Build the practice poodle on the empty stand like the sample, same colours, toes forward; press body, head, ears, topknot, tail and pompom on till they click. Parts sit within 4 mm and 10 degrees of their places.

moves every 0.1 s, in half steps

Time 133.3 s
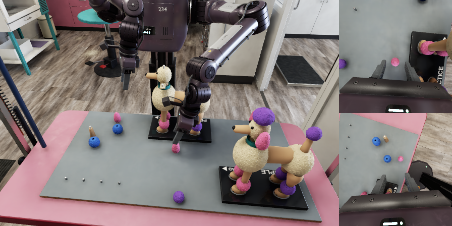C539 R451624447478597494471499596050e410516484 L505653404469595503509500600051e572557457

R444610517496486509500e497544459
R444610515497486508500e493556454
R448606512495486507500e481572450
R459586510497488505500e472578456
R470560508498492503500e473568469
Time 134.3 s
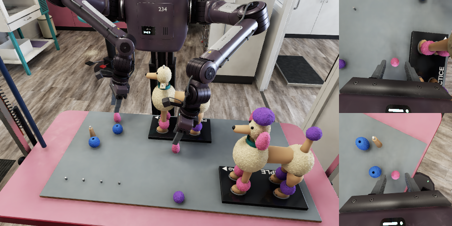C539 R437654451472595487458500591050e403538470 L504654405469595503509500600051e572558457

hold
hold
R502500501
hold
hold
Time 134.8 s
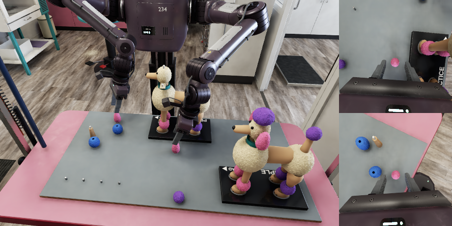C539 R437654451472595487458500591050e404538470 L504654405469595503509500600051e572558457

R499498502
hold
L499514502
L501542503
L501560503
L501564503
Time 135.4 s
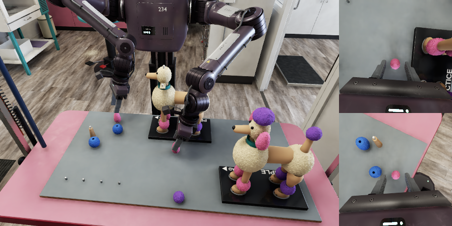C539 R437654451472595487458500591050e404538470 L504664404469595503509500600051e570562455

L501552503
L501534503
L501514503
L499502502
hold
hold
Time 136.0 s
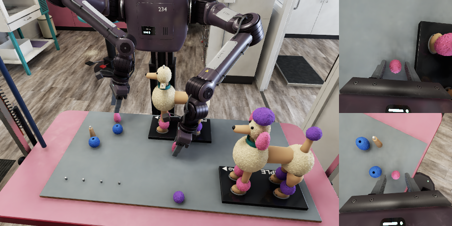C539 R437654451472595487458500591050e404538470 L504670404469595503509500600051e569567454

L501498503500500500464
hold
hold
hold
hold
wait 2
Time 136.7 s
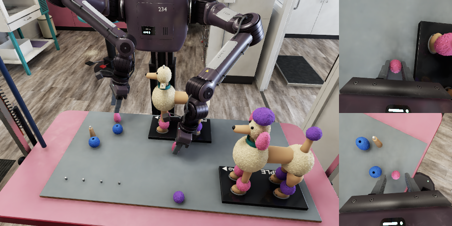C539 R437654451472595487458500591050e404538470 L505670405469595503509500600030e569567454

hold
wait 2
L499468502
L497434498500496500500
L486408478500480500500
L476394461500462500500
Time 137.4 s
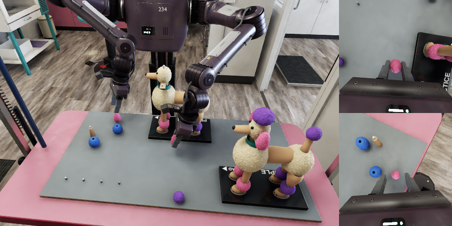C539 R437654451472595487458500591050e404538470 L503655401468595499498500600030e570561455

L469388454500448500500
L468390458501438498500
L475394476500434500500
L485396497500434500500e496458509
L498400523500434500500
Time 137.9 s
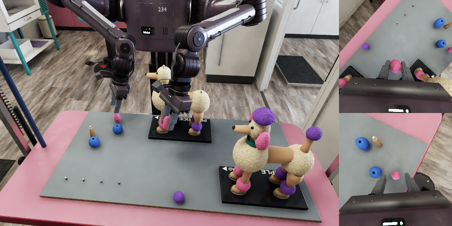C539 R437654450472595487458500591050e404538470 L496625394475595482442500581030e568550457

L507402546500434500500
L518408566500434500500e521448529
L523412582500434500500e515420545
L528416593501436498500e507406556
L528422593503438499500e499406565
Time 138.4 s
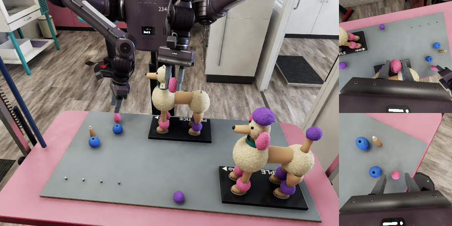C539 R437654451472595487458500591050e404538470 L502600414490595469405500532030e574532468

L522438576503450499500e492420560
L516456555503464499500e487442547
L509478528503480499500e490468525
L504494508
hold
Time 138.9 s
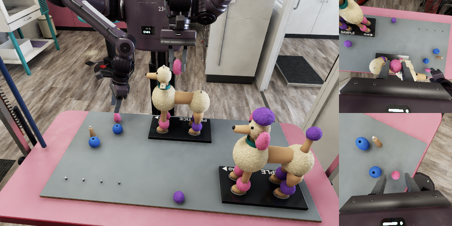C539 R437654450472595487458500591050e404538470 L506592424497595469400500509030e573519479

L499500502
hold
hold
L498498506
hold
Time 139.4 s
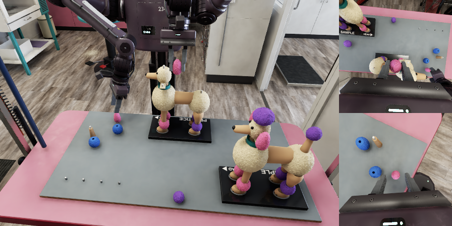C539 R437654451472595487458500591050e404538470 L505592424497595469400500509030e573518479

hold
hold
L485504504e484492499
L469512506e467484499
L459516506e462488491
L458518505e465496481
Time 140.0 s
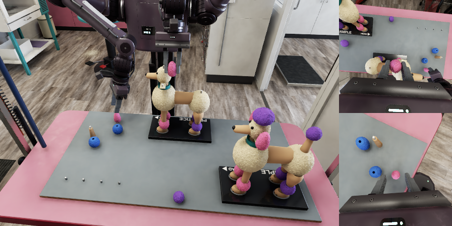C539 R437654451472595487458500591050e404538470 L500595425498595469400500509030e568516479

L463522504
R502504501 L471524504
R502528501e492536487 L481526504
R501552503e489564478 L491526503
R499564502e492572477 L496522502
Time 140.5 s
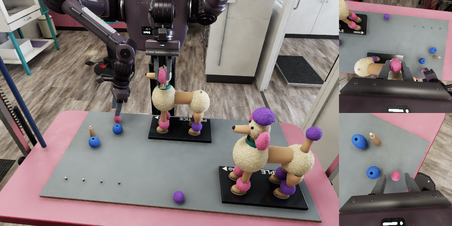C539 R437660451472595487458500591050e403545468 L493602425497595469400500509030e561518474

R500560500e496566481 L499518504
R501542503e501542488 L502516504
R502522504e505520493 L501512503
R502510504e502510497 L501506503
Re501504498 L501502503
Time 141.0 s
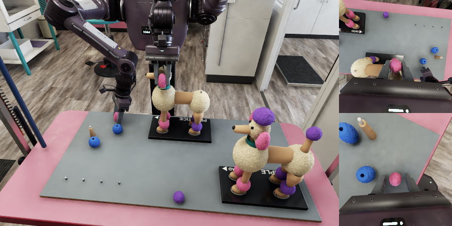C539 R437671451472595487458500591050e403555465 L492606425497595469400500509030e561519472

hold
R499498502500500500464 L501498503500500500513
hold
hold
hold
hold
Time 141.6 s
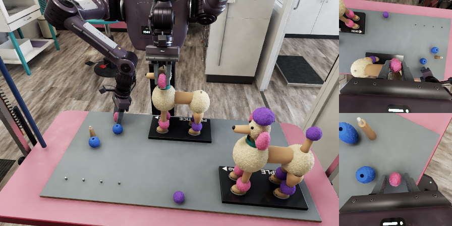C539 R437671451472595487458500591042e403555465 L493606425497595469400500509037e561519472

hold
hold
hold
hold
L501500503
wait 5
R502498501 L502498501
hold
L502500501
R501498503
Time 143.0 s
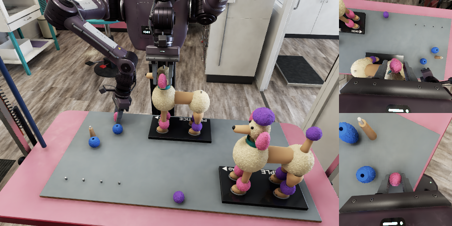C539 R437671450472595487458500591029e403555465 L493606425497595469400500509043e561519472

hold
R501494503 L501492503
R501470503 L501466506
R504442505500498500500 L509440508500500500531
R523420516500486500500e496446517 L540424499
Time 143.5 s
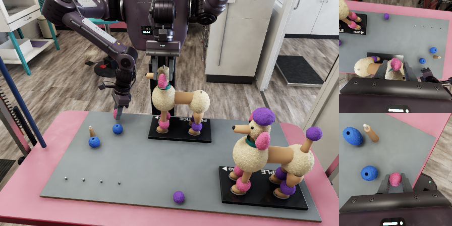C539 R438664451472595487457500590029e401551466 L494599425497595469400500509043e563517475

R543408530500470500500e512438518 L575430486
R563406539500460500500e525436517 L600474479
R574410541500454500500e543420522 L609526473
R577414536502450501500e547420527 L605558471
R579412530502448501500e543420540 L600570472
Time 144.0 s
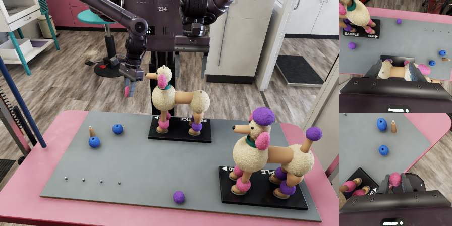C539 R455639460479595477426500567029e409530472 L519597418497595469400500509074e581522483

R577410522500448500500e535424548 L595574476
R580410511501448498500e521440546 L592572476e560566505
R579410494501448498500e513458538 L592572476e557574505
R580410480500448500500e510468531 L596574474e552578509
R578414471500450500500e513474526 L594572473e548580511
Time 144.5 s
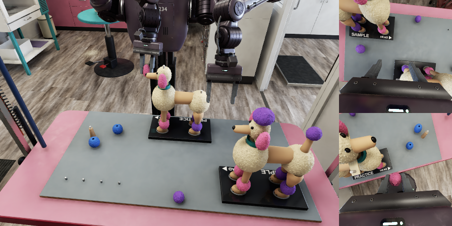C539 R477614460492595470403499523029e416514484 L546619411497595469400500509074e598540485

R575420469501452498500e517478521 L593572474e541576514
R560440469501462498500 L595572476e532564517
R542466475498474499500 L594572477e524562514
R520486485498486499500 L592572476e516554509
L593572474e510536507
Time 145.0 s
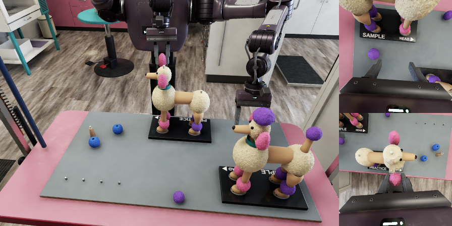C539 R492600452502595470400499492029e420510488 L574640403497595470400500509074e607559490

L593570474e503522499
L588566476e498524492
L570552480
L548536487
L523516494
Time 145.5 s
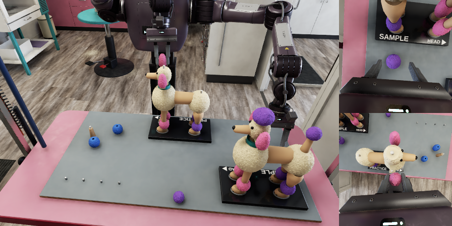C539 R492600452502595470400500492029e420511488 L596657397497595470400500509074e606565488

hold
hold
hold
hold
hold
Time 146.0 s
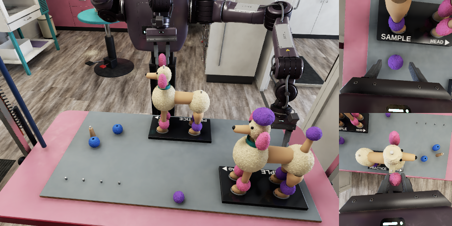C539 R492600452502595470400500492029e420511488 L596658397497595469400500509074e606565488

L497498501
L494496501
hold
hold
hold
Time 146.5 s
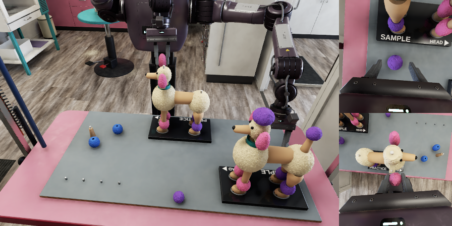C539 R492600452502595470400500492029e420511488 L596657396497595469400500509074e606565488

R503502492
R509504484
R511504484
R509504487
R503506492
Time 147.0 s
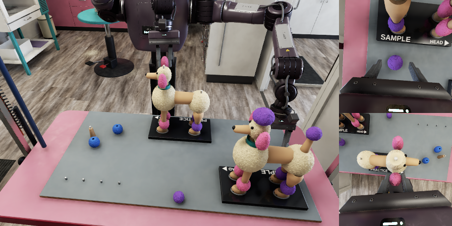C539 R494602448502595470400500492029e423512486 L596658396497595469400500509074e606565488

R499506497
R499510502
R498514503
R499516502
R499516502500500500512
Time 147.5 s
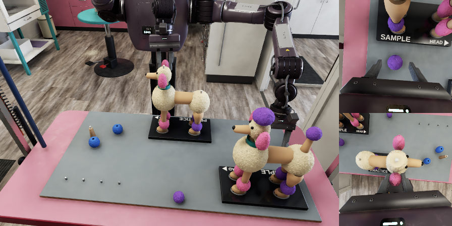C539 R495605448502595470400500492029e424513484 L596657396497595469400500509074e606565488

hold
hold
hold
hold
hold
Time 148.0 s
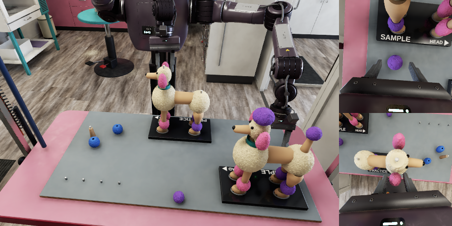C539 R495606448502595470400500492041e424514484 L596657396497595469400500509074e606565488

hold
hold
R498468506500498500500
R497438508500492500540
R497438501500472500500
R500454490503448499500
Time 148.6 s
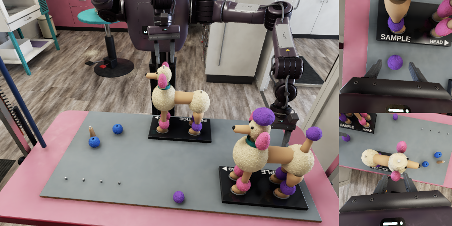C539 R495595448507595471403500476050e420511488 L596657397497595469400500509074e606565488

R501468484504438501500e473496511
R501476481505436503500e484496509
R503478482503434502500e489500505
R501482484503434502500
R500492486502434504500
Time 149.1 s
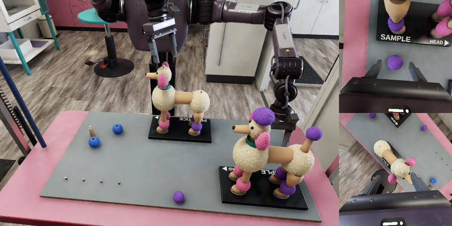C539 R496590442519597484436500424081e414510490 L596658396497595469400500509074e606565488

R499500484502434504500
R499506484502434504500
R499508484502438504500 L499498502
R499506487501450503500
R498504492499464502500
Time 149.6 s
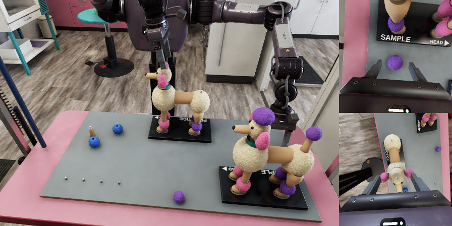C539 R496591437521598497486500401081e418510489 L596658396497595469400500509074e606565488

R497500498499482502500
hold
R497500505500500500500
R498500503
R497502501 L499502502
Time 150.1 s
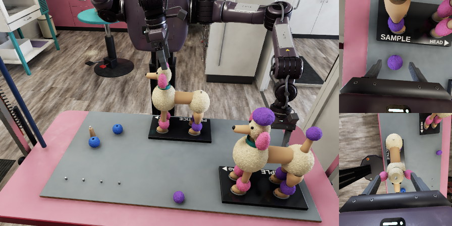C539 R496591437520598498491500400081e419510489 L596657396497595469400500509074e606565488

R497512501 L498520503
R499522502 L497540505
R501522503 L498550503
R499518504 L499548502
R499516504 L498534503
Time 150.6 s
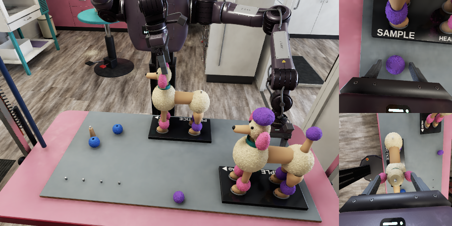C539 R496596437521598498491499400081e419512487 L596669397497595470400500509074e605568485

R499522504 L498520503500500500464
R499528504
R499536504
R499542504 L500500500
R499546504
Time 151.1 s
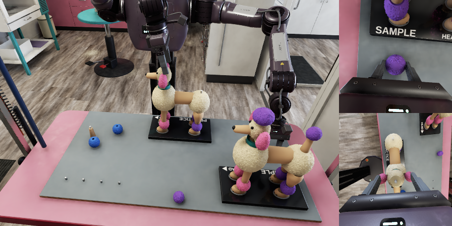C539 R497596437522598497491499400081e420512486 L596671397497595469400500509052e604569484

R497548505
hold
hold
hold
R497546505498498503500
R497546505495498504500
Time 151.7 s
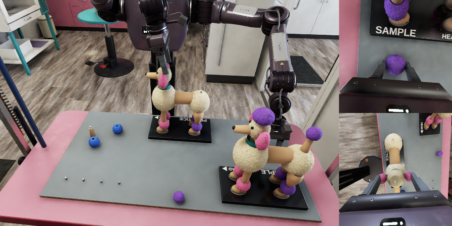C539 R497596437521598496491498400081e420512486 L596671397497595469400500509052e604569484

hold
R498546503
hold
R498546503499500502500
hold
R498544503 L498496499
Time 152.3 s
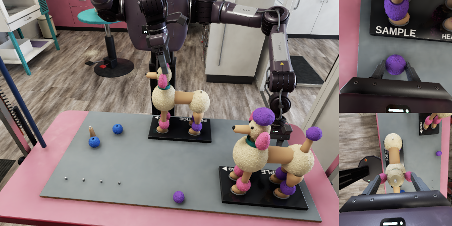C539 R497596437521598495491497400081e419512486 L596671397497595469400500509052e604569484

R496528502503500502500e506502495 L498472499
R494510501506500502500 L494442501
R495496504 L471420514
R494478505 L446410528
R487452505 L424410540
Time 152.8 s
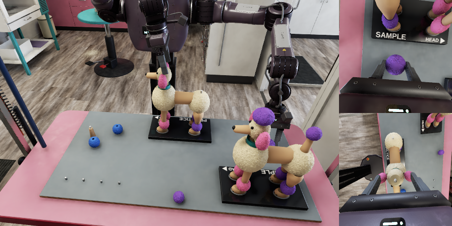C539 R496594436520598499491501400081e420511488 L590655399497595469400500509052e608565490

R474440506498502499460 L412418546
R442478499499508494460 L409422547500500500500
R410526489498516492460 L412424543
R393556482498520489500 L408426541e492474490
R392566484498520489466 L408426541e486468481
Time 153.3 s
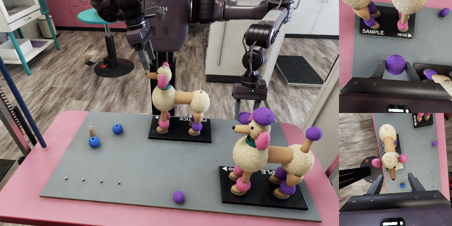C539 R478593435526596495480500402060e403512492 L566633411497595468400500509052e609560494

R400572487497518491500 L409424544e483466476
R409578491497518491500e419560497 L409424547e477450474
R414582491498518492500e414582491 L409426547e468426476
R410586489497518493500e414598494 L408426545e458406480
R408588485496518492500e421600506 L408428545e448396488
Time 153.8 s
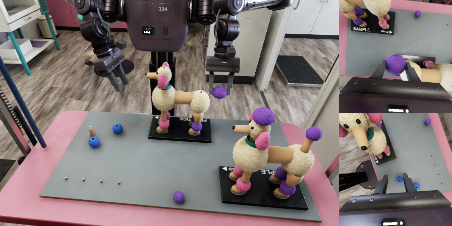C539 R453616431533594487463500407040e378531493 L542612423497595468400500509052e602544489

R410586486496516492500e431592518 L407430547e444408490
R410584489496516492500e442588528 L405432549e437414493
R413584488495518494500e450584533 L405436549e432422492
R414584487495518494500e461572536 L405442549e432436489
R419580487495516494500e472562534 L407450547e431448487
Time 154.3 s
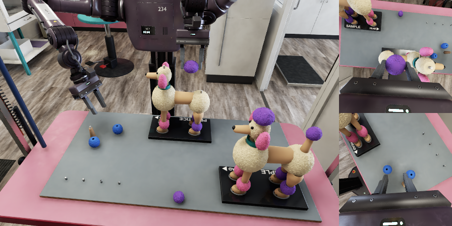C539 R427640427537590478449500414040e362555502 L516594436498595469400501509052e585521488

R434564490496514495500 L423462537e442462489
R454544493496510495500 L447474527
R479522495 L475486515
hold
hold
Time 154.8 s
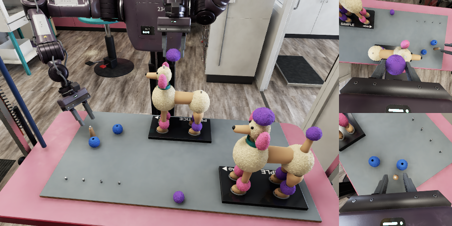C539 R416651425539588473443500418040e359562507 L503588441497595469400500509052e576515486

hold
R501498503
hold
L502500504
hold
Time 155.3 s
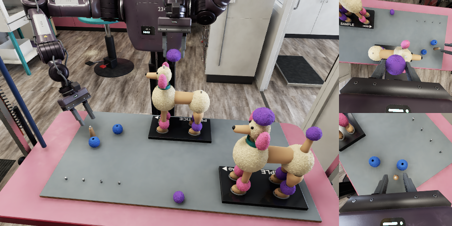C539 R416651425539588473443500418040e359562507 L503588442497595469400500509052e576515486

hold
hold
hold
hold
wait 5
R506528502 L492502497
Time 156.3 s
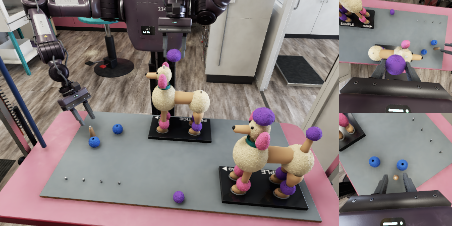C539 R416651425538588473443500418040e359562507 L503588442497595469400500509052e576515486

R506558502 L481504492
R503568502 L473504486
R502562501e506528480 L471504485
R502544504e504528488 L474504489
R502522504e503516492 L480504494
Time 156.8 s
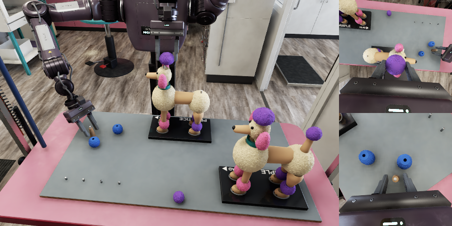C539 R417667425539588473443500418040e360568503 L496590438498595469400500509052e568514482

R501506503e503500492 L490504498
Re502500494 L498506499
L502510501
L502516501
L502518501
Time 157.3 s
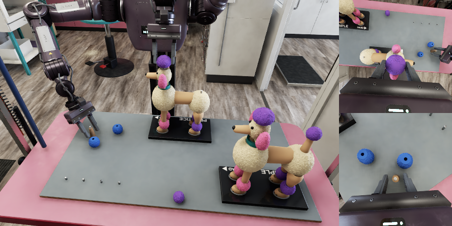C539 R417668425538588473443500418040e360569502 L494592437497595469400500509052e566514480

R502498501 L503516502
L505516503
L509516504
L510524502
L512530504
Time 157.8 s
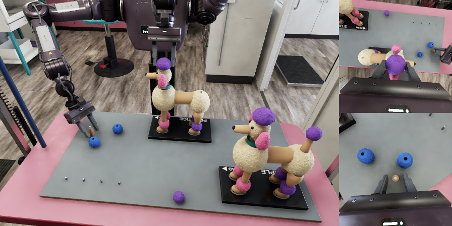C539 R417668425539588473442500418040e360569502 L494594437496595468400499509052e567515479

L512532504
hold
hold
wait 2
R507496497
hold
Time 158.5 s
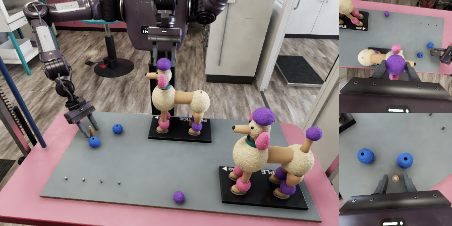C539 R417668425539588473442500418040e361569502 L494594437496594467400499509052e568515479

hold
R503498499 L510528502
L506516502
R503498499500500500467 L503504502505500496512
L503500502
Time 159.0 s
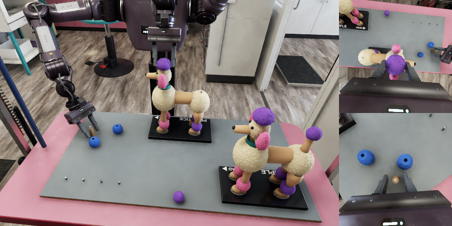C539 R417668424539588473443500418040e361569501 L494594437497595468400500510052e567515479

hold
hold
hold
hold
hold
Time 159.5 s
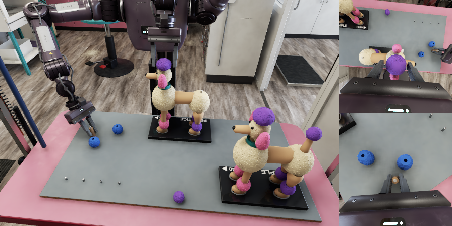C539 R417668424539588473443500418019e360569502 L494595437497595469400500509064e567515479

hold
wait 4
R502500504 L503500502
hold
L505500503
hold
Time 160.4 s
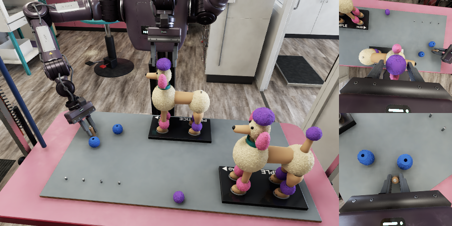C539 R417668424539588473442500418019e360569502 L494595437498595469400500509064e567515479

hold
R502468504 L502470504e499488516
R507434505 L509442501499500502493e500476534
R531406504500498500500 L533442474497500501500e514484532
R559396507500494500500 L560458437494500501500e525502517
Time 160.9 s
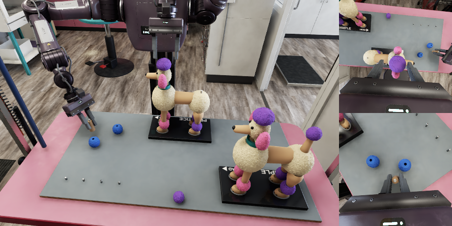C539 R420655425539588473443500418019e359565505 L497585434497595468400500509064e569512485

R577396505501492503500 L575482413492500502500
R586400506502492501500 L579504404490498500500
R589400508500492500500e523456467 L579514404490498500500
R585398510500492500500 L577514407490500500500
R586398513500492500500 L575512409490500500500
